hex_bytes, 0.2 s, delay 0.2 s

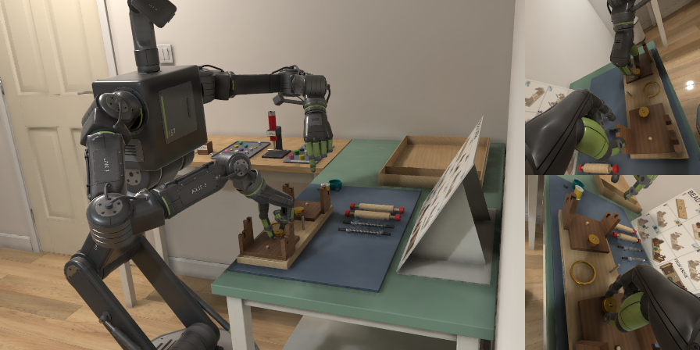R -10 552 1220, 0 100 1, 90 -1 44, 10, tips 8 28 125, 21 62 126, 7 45 69, -10 42 62, -21 41 56. L 101 445 1399, 0 100 0, 6 0 100, 19, tips 15 -23 124, 15 -71 126, 6 -43 74, -10 -40 66, -22 -39 60. Base. Camera 608, -3 31 95, 100 9 0

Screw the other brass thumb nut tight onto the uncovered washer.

800800800800800800FFF7DC7368307E48C28328008008008008008008008008007FE804801800800800CF4800800800800800800800800800800800800800800800800800800
